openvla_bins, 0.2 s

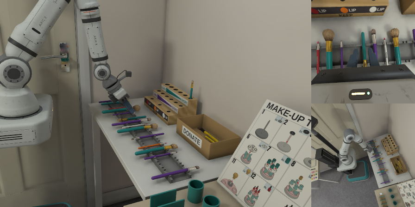R -116 27 1230, 50 75 44, 42 24 -88, 26. Camera 522, 4 -94 -35

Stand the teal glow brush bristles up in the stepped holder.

130 143 132 128 128 128 61
